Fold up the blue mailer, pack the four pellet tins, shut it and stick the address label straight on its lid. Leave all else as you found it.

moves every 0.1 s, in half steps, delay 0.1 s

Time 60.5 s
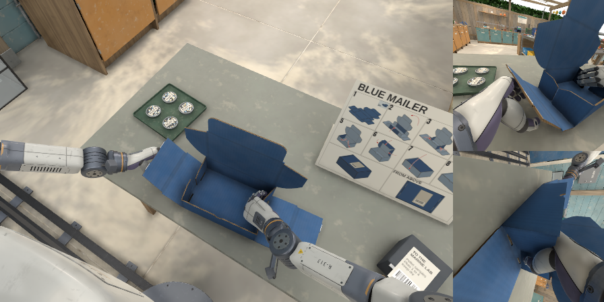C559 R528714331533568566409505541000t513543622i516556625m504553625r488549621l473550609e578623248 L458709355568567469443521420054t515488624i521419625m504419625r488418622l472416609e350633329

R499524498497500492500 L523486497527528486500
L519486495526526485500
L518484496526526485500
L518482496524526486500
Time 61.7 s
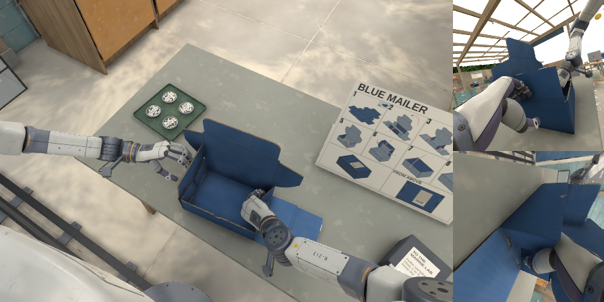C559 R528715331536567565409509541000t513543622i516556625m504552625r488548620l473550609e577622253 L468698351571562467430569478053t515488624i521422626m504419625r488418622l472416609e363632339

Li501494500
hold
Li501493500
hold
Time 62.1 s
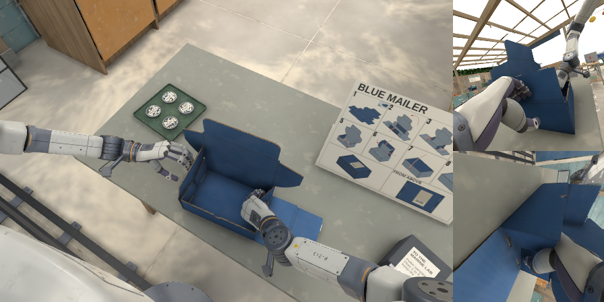C559 R528715331536567565409509541000t513543622i516556625m504552625r488548620l473550609e577622253 L468698350571562467431570481053t515488624i521421626m504419625r488418622l472416609e363632339

L506502501500500500500i501493499
L507500499502502499500
L509500495506506498500
L513500490512512496500i501494500
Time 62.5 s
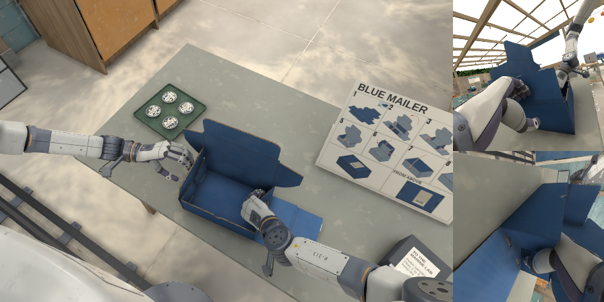C559 R528715331536567565409509541000t513543622i516556625m504552625r488548620l473550609e577622253 L468697350572561467431571482054t515488624i521418624m504419625r488418622l472416609e364632339

L516500485518516494500i501495501
R500522497497498500500 L520498480521520491500
L524498479525522493500i501498501
L534502478527522502500i501500501
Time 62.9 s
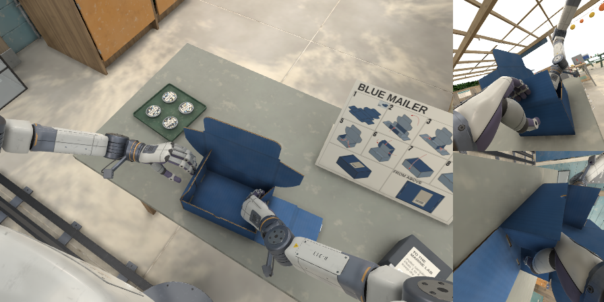C559 R527715331536567565409510541000t513543622i516556625m504552625r488548620l473550609e577621253 L470696347571562467435576500056t515488624i521415625m504419625r488418622l472416609e366633341

L538506480527518509500
L534506486528512516500i500501500
L525508490526504523500i499503500
L520510497527500527500i499503500m500497502
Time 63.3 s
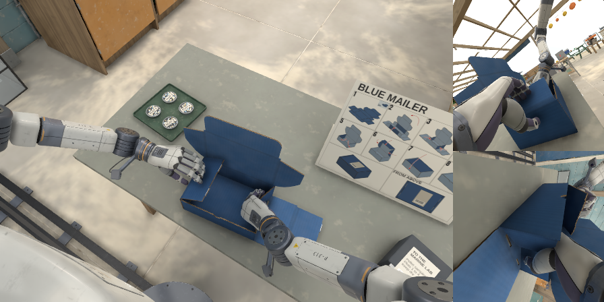C559 R527715331536567565409510541000t513543622i516556625m504552625r488548620l473550609e577621253 L476697343564572472431569522054t515488624i522416626m504421624r488418622l472416609e371631344

L516512498527498527500m500496502
L516510500527498527500
L514510502525498529500i500501499
L514510502525498529500
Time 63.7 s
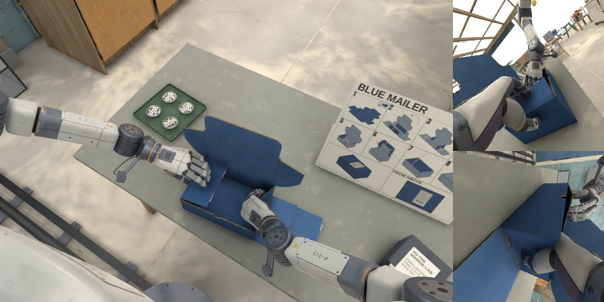C559 R528715331536567565409510541000t513543622i516556625m504552625r488548620l473550609e577622253 L478699343549586488420550533055t515488624i521418626m504418626r488418622l472416609e372623349

L514510502527500527500
L514512504527500527500
L514512504525500526500m500501499
L511512504523500523500
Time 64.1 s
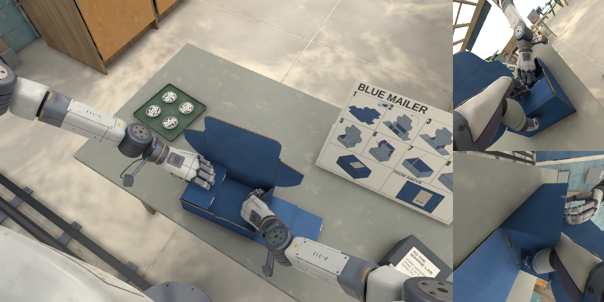C559 R528715331536567565409510541000t513543622i516556625m504552625r488548620l473550609e577621253 L480701343532595505412527540055t515488624i521418625m504417626r488418622l472416609e380612355

L509510505520500520500i500501501
L507508505514500514500m500501500
L504506505507500509500
L502506503i499502500
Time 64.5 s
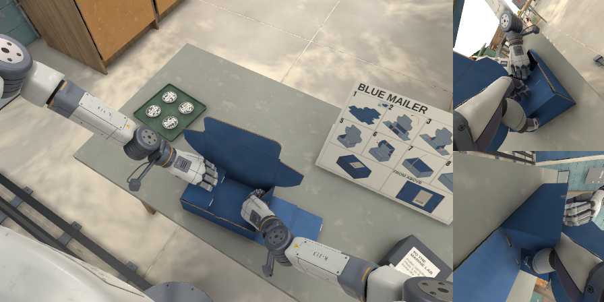C559 R528715331536567565409510541000t513543622i516556625m504552625r488548620l473550609e577621253 L481702344521596518410512542055t515488624i521418626m504419625r488418622l472416609e392602359

hold
L501506504501500502500i500502500
L501504504
Li500503500
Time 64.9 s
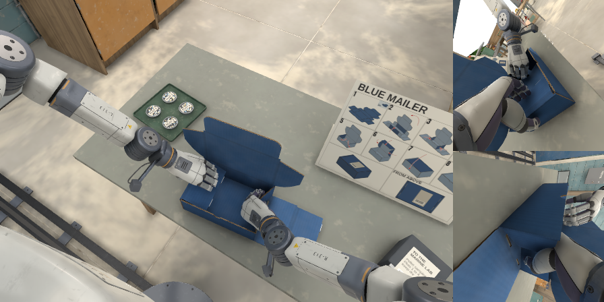C559 R528715331536567565409510541000t513543622i516556625m504552625r488548620l473550609e577621253 L481702344520596519410510543054t515488624i521418626m504419625r488418622l472416609e394600360

hold
L502504503t500496500i500504500m500504500r500504500l500503500
L507514505502500509500t500495500i500505500m500505500r500505500l500505500
L511526507505500519500m500505500r500505500l500505500
L510532513506500518500t500501500i500499500m500505500r500505500l500505500
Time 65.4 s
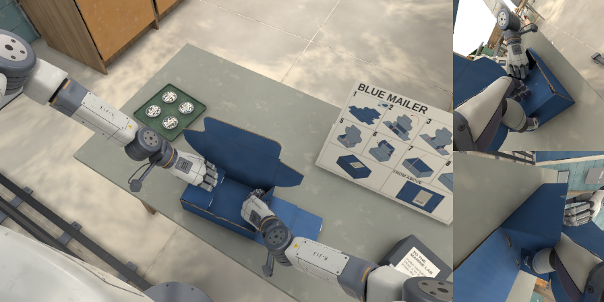C559 R528715331536567565409510541000t513543622i516556625m504552625r488548620l473550609e577621253 L481703344518596519410509542050t515485624i521419626m504422625r488421622l472419609e396600360

R502524496 L505530516506498508500m500505500r500505500l500505500
L501528517506498501500t500492499i500505499m500501500r500504500l500504500
L498524517506500498500
L498520517506500498500
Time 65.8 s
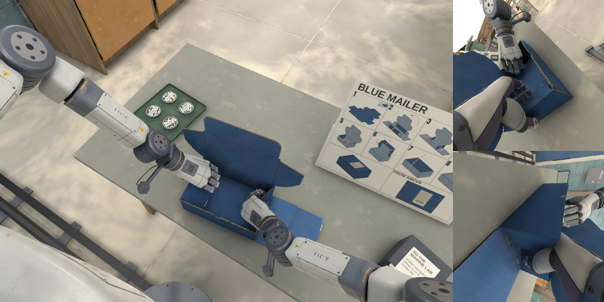C559 R528715331536567565409509541000t513543622i516556625m504552625r488548620l473550609e577621253 L482708346511596524409500542047t515485624i521420626m504426625r488427622l472425609e404599360

L500518516506500498500t500494500i500505500m500503500r500503500l500503500
L501514514504500499500t500496500i500505500
L501512514504500499500t500496500i500505500m500503500r500503500l500503500
L498508514505500496500t500495499i500506499m500503499r500503500l500503500
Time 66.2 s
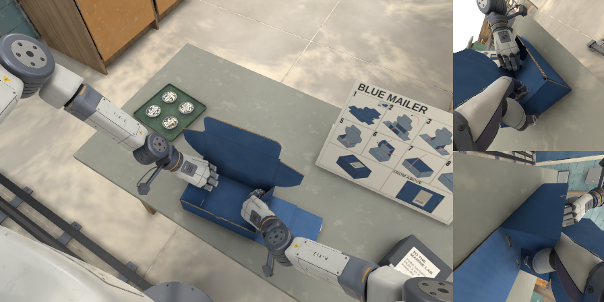C559 R528715331536567565409510541000t513543622i516556625m504552625r488548620l473550609e577621253 L481711348513595528409500542036t516478624i521426625m504427625r488430622l473428609e402603359

L497506512505500496500t500493499i500507499m500504499r500503500l500503500
L495504509504500499500t500493499i500507499
L497500510504500499500t500493499m500504500r500502500l500502500
L498500507506500498500t500493498i499507499r500502500l500502500
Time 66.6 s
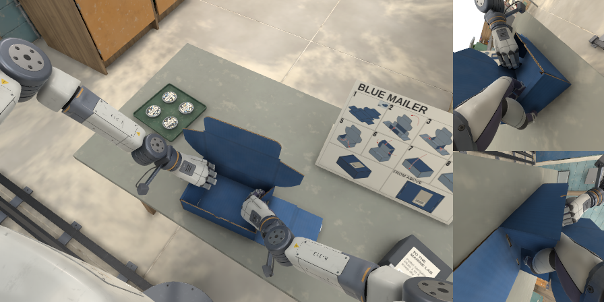C559 R528715331536567565409510541000t513543622i516556625m504552625r488548620l473550609e577621253 L481712350514594531409500542026t516472623i521430625m504431624r488433622l473431609e400605359

L498500507t500492498i499508499m500504500r500503500l500503500
L496500508503500498500t500492498i499508499m500505499r500503500l500503500
L495498507t500491498i500508499r500503500l500503500
L497498505500500500500t499491498i500508498m500504499r500503500l500503500
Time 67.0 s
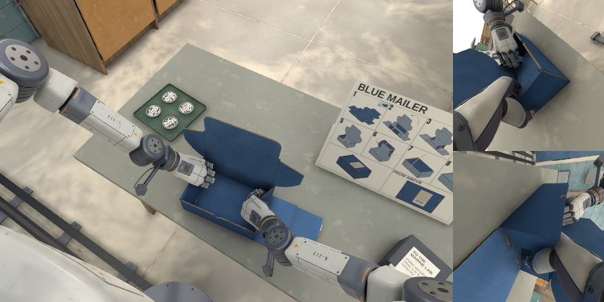C559 R528715331536567565409510541000t513543622i516556625m504552625r488548620l473550609e577621253 L480711351516593534409500542017t517467622i521435625m504435625r488436622l473434609e397605359

Lt499491498i500508498m500505499r500503500l500503500
Lt499491497i500508498m500505499r500503500l500503500
Lt500489496i500508498m500505499r500503500l500503500
Lt500488495i500507498r500503500l500503500
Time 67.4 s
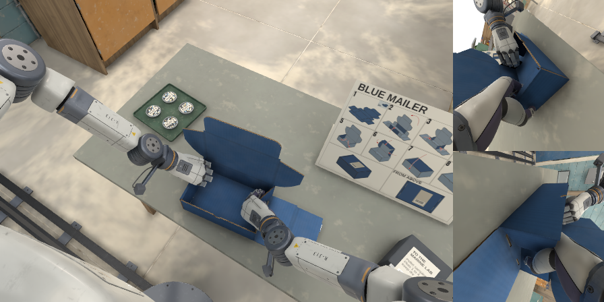C559 R528715331536567565409510541000t513543622i516556625m504552625r488548620l473550609e577621253 L479711352516593534409500542007t516462622i521440624m504440624r488440622l473438609e396605359

Lt500487495i499508498m500504499
Lt500485494r500504498l500502500
Rt505524489i504483493l500499500 L502500503500500500500t500484494i499509497m500505499r500504498
Rt505522490i504484494m500492496 L502500503503500498500t500482493i500510497m500505499l500502500
Rt504521491 L502500503508500494500t501480492i500511496m501506498
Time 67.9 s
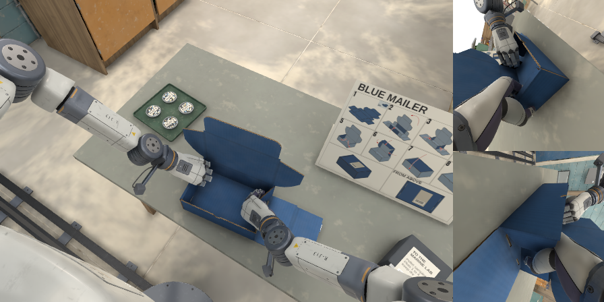C559 R528715331536567565409510541000t513543622i517556625m504552625r488548620l473550609e577621253 L479711352516593534409500542005t516462622i520442624m504442624r487442622l473441609e396605359

Rt504521491i499484494m500493497l500499500 L501500502514500489500t500481493l500502500
L500500503520498487500
Rt504520492i500485494m501494497 L501500504526498482500t500482493i499509497m500506498
L501500504530498479500t500483493l501503499
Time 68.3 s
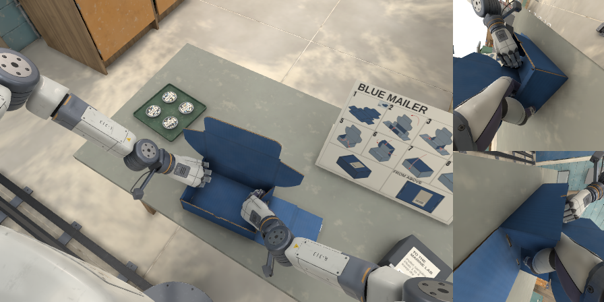C559 R527715331536567565409509541000t513542623i519557626m504551625r488548620l473549609e577622253 L479711352522588542410502542004t516461623i521443624m505442625r487442622l472442610e390611357

L501500504530498479500r501503499e447562468
L502500506530496479500
L502502506528496481500t499483493i500508497l502504499
R499524496 L501504504525498483500
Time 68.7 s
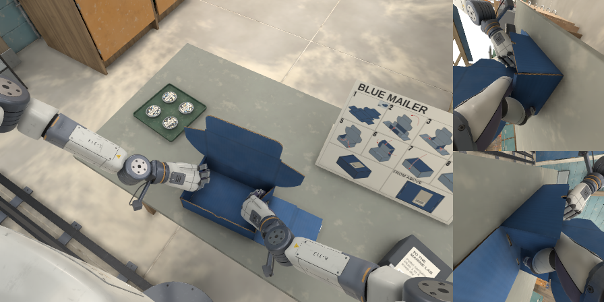C559 R528714331536567565409509541000t514541623i521556626m504551625r488548620l473549609e577621253 L479710352532574559410506542004t516462623i521443624m504442625r488441622l472441610e380623351

R501520494 L501508504519498485500
R501514494 L501510504514498489500
R499506496 L501514504512500493500t496482493i499506498
R499502498 L500518503
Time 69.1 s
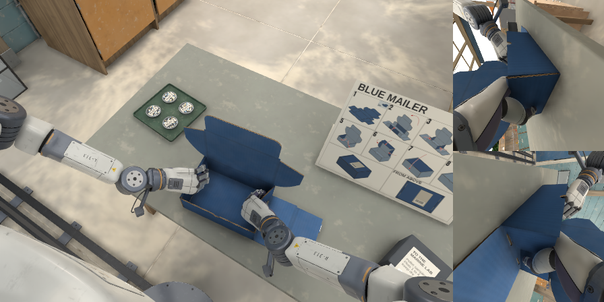C559 R528714331536567565409510541000t514541623i522556626m504551625r488548620l473549609e578621253 L479710353537564567409509542005t519463623i521444624m504443625r488441622l474441610e376630347

R497498500 L500520503511500494500t499481493i499508497l499504499
R497498500
L498520504
hold
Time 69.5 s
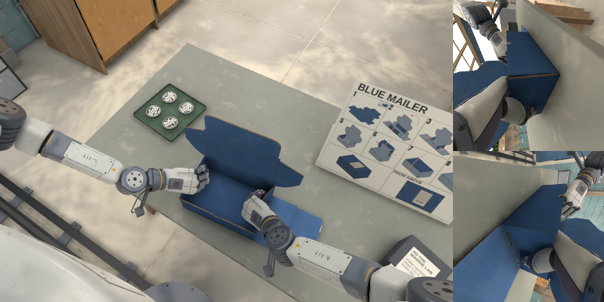C559 R528713331536567564409510541000t516541623i522556626m504551625r488548620l473549609e578620252 L480710353537565567410509542005t518464623i521445624m504443625r488442622l473441610e376630346

Rt501520492
hold
hold
R496500501t501523489i498484493m500493496 L498524504513498494500t500478490i499509496m500506497
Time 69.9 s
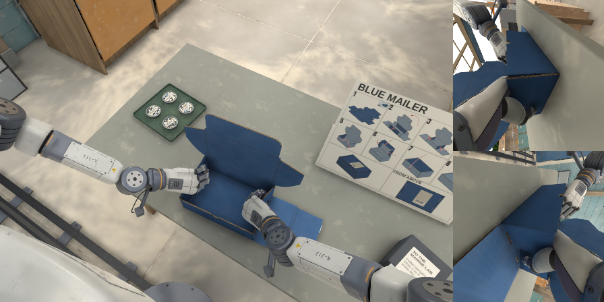C559 R528713330536567565409510541000t515541624i522556626m504551625r488548620l473549609e578620252 L480710353537565567410509542005t518464623i521445624m504443625r488442622l473441610e376630346

R496498501t502526487i497482492m500492495r500499500 L498526504515498493500t501474488i499511495m500507496r500504498
Rt502527486 L498528504
Rt502526487i499481492m501491495r500498499
Ri503481492
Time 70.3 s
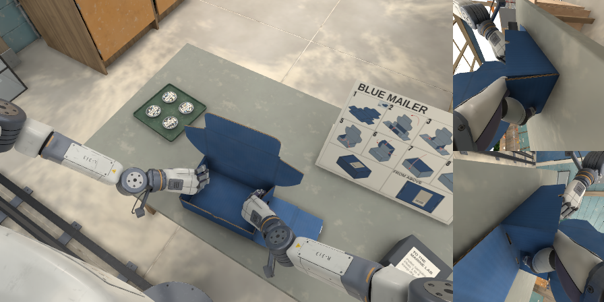C559 R528713330536567564409510541000t514543623i517556626m503552625r488549621l473549609e578620252 L480710353537564567410509542004t518463623i521445624m504443625r488441622l473441610e376631346

L498526504
hold
Rt497528486i493483492m500494497
hold
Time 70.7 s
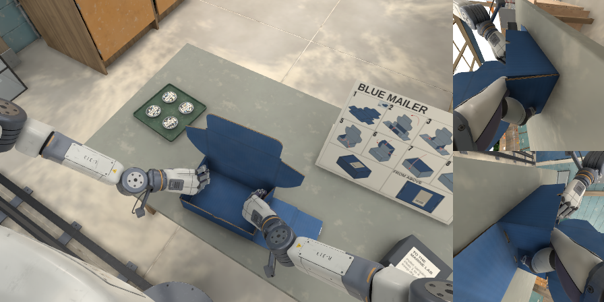C559 R528713330536567565409510541000t520541624i528555626m505549624r488547620l473549609e578620252 L480710353537564567410508542004t518463623i521445624m504443625r488441622l473441610e376631346

Rt497517493i495488495m500497498
R497502502t501502499i502497499m501499499
R497500502t502497501i504500500m500501500r500502500l500502500
R497496502t501496500i503503500m500503500r500504500l500504500
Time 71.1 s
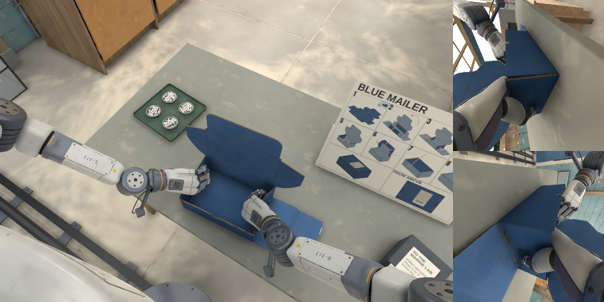C559 R528713330536567565409510541000t519541624i525556626m504550625r488547620l473549609e578620252 L480710353537564567410508542004t518463623i521445624m504443625r488441622l473441610e376631346

R500488503t499493500i502507499m500510500r500513501l500509500
R501472504t497479499i500518499m500520501r499523502l499524500
R502450503t496472500i496519500m500523501r500525502l499526501
R502422503t497480500i497518500r500518501
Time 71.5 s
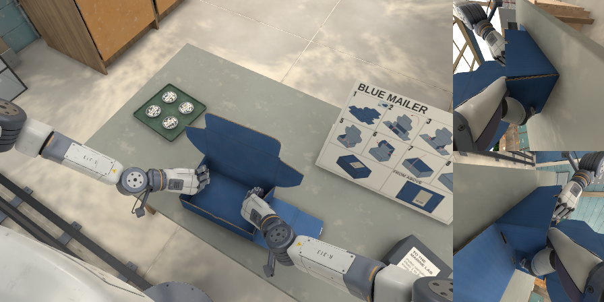C559 R527709330536568565409510540017t519530624i528564625m504560625r488560621l472560609e579617252 L480710353537564567410509542004t518463623i521444624m504443625r487441622l473441610e376631346

R506408501498504504500t498492500i497509500m500512500r500512500l501513499
R512422493494508512500t499500500i497504500r500507500
R522446485492512519500i497501500
R528468481490518526500l500501500 L498522504
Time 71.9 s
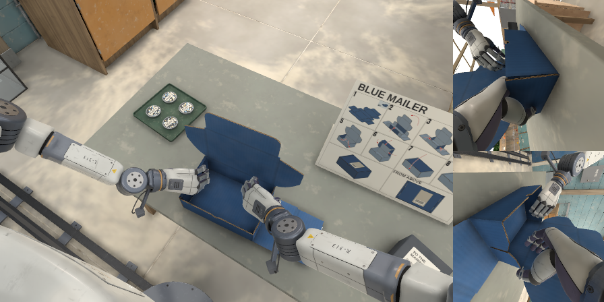C559 R528693329535570563410507542054t515512624i524581626m504580625r488580622l473583609e584605249 L480710353537564567410509542004t518463623i521444624m504443625r487441622l473441610e376631346

R531482475486522531500i499500500 L498518504e501520489
R533486474485522532500 L498510504
R533486474486522531500 L498498504513500494500
R532486472486522531500 L501486504508500497500
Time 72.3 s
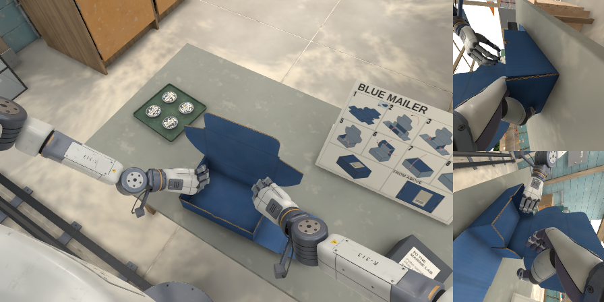C559 R534687323528581552416494554054t515512624i521582626m504581625r488582622l473584609e586600237 L479710353537564567410509542004t518463623i521444624m504443625r487441621l473441610e376630346

R532486470486522531500 L502472506500498500500
R532484470486522531500 L502462506491498505500i500514495r500502499
R532486470486522531500 L498464517488494504500
R532486470488522533500 L493476539490486503500t500476489i499515494r500501500
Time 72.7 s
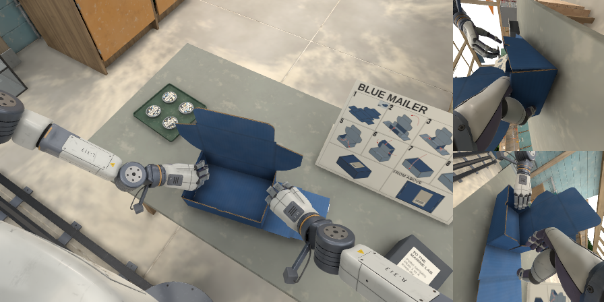C559 R540685317516590540428482568054t515512624i521582626m504581625r488582622l473584609e586597226 L479705354536566567409508541004t518461623i521443625m504443624r488443621l473444609e376625349

R532488472488522533500 L489488557494480502500e502478509
R533488474486522531500 L488496566497478500500e502486506
R534490478486522531500 L489500557499482498500
R536494487486522531500 L493502539500488500500
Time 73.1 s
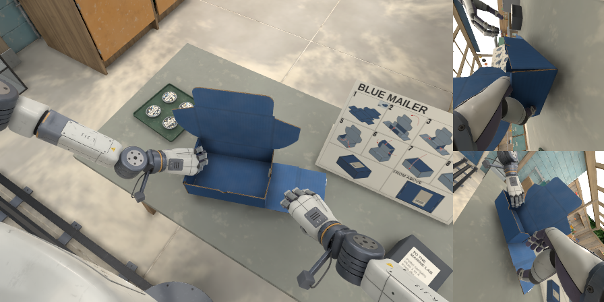C559 R546682311500595531445474580054t515512624i521582626m504581625r488582622l473584609e586592218 L477702365526569567405508530004t518462623i520443625m504443624r487443621l473444609e376620351

R537500499486522531500 L495498522500492500500
R538506513486522531500e501502512 Le500500500
R539512523486522531500e502510519 L500500503
R539514530486522531500e502516529 Li500516493r500502500
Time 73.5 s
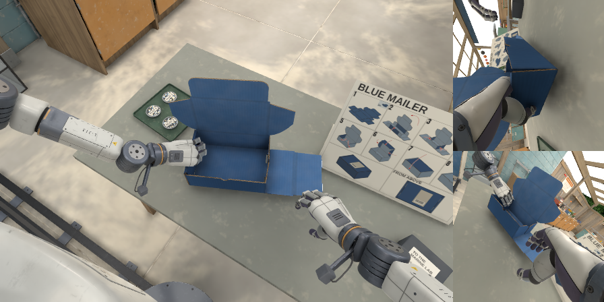C559 R552681310482596523465472589054t515512624i521582626m504581625r488582622l473584609e586589218 L476702370522570568403508523004t518462623i520443625m504443624r487443621l473444609e376619352

R540514535486522531500e502520532
R541516536486522531500e502522532
R541518536486522531500 Lr501503499
R540516535488522530500
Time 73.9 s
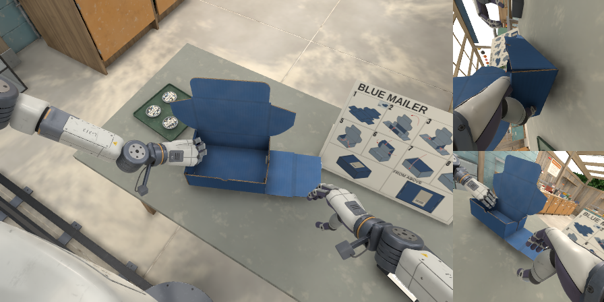C559 R560684316464592518485475596054t515512624i521582626m504581625r488582622l473584609e586593224 L476702370522570568403508523004t518462623i522443625m504443624r487443621l473444609e376619352

R540516535488522530500
R540516535486522531500
R541518536488522533500
R540518535488522530500
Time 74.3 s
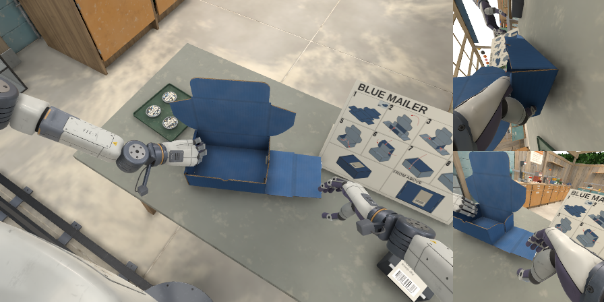C559 R568687323447583517505483598054t515512624i521582626m504581625r488582622l473584609e587596234 L476702370522570568403508523004t518462623i522443625m504443624r488443621l473444609e376619352

R537518534488522530500e493530539
R534516530488520527500
R527514522490516520500
R520508515494512515500
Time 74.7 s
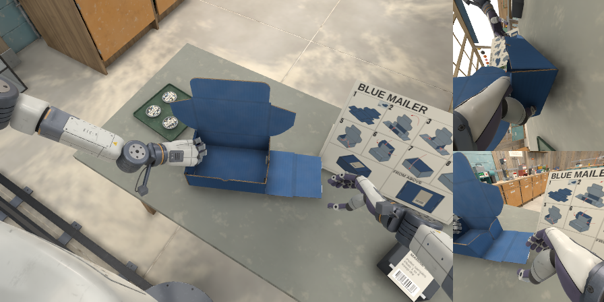C559 R575690330433571519523495597054t515512624i521582626m504581625r488582622l473584609e585602243 L476702370522570568403508523004t518462623i522443625m504443624r488443621l473444609e376620352

R510504510496508508500
R505502503 Lt499476489i497516492m501507497l501501500
R500500500500500500500
hold
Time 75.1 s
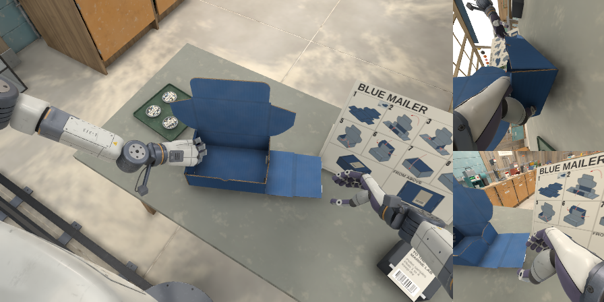C559 R578691333429567521529500596054t515512624i521582626m504581625r488582622l473584609e584604246 L476702370522570568403508523004t518462623i521443625m504443624r488443621l473443609e376619352

R500500500
hold
hold
R499500498
R498498497 L496498498l499500500
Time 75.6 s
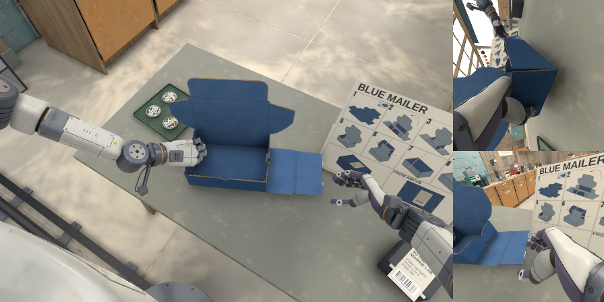C559 R578691333429567521528500596054t515512624i521582626m504581625r488582622l473584609e584604246 L476702370522570568403508523003t517462623i518443624m504443624r488444621l474444610e376620352

hold
hold
hold
hold
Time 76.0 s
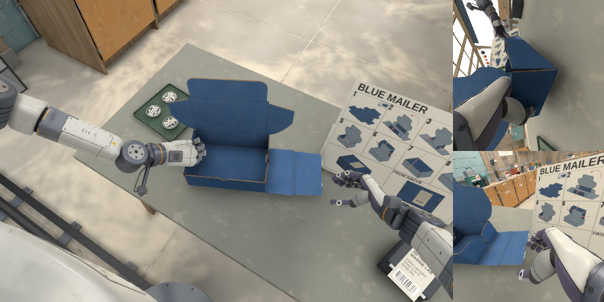C559 R577691332429567521528500596054t515512624i521582626m504581625r488582622l473584609e585604245 L475702370522570568403508523003t517462623i518443624m504443624r488444621l473444610e376619352

B501504495
B502516482
B504531464
B507545449
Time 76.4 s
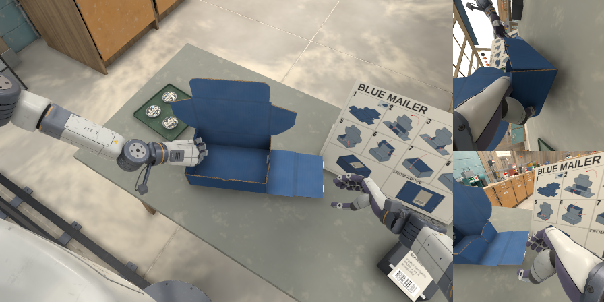C559 R578691329429567524531500595054t515512624i521582626m504581625r488582622l473584609e582603244 L477702371524570568404507527003t517462623i518443624m504443624r488444621l473444610e376619354

B506555438
L495500504 B503559435
B501558434
B499552441
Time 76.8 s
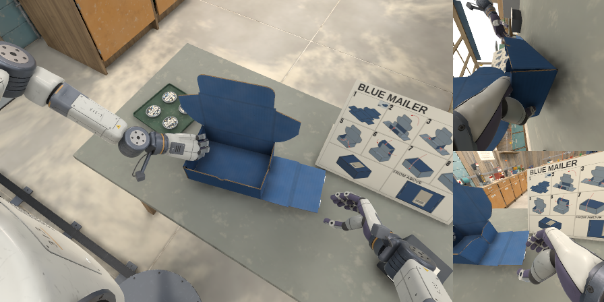C559 R571691316435567536548500588054t515512624i521582626m504581625r488582622l473584609e563604231 L479702375536570562410508543003t517462623i518443624m504443624r488444621l473444610e378619375

B497541452
B497526470
Li502517492r500502499 B498510487
hold
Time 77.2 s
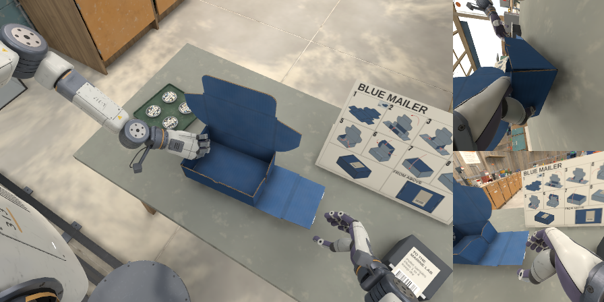C559 R564690305440567543558500581054t515512624i521582626m504581625r488582622l473584609e543604221 L480701375544570557416508554003t517462623i518443624m504443624r488444621l473443610e381619390

hold
hold
hold
hold
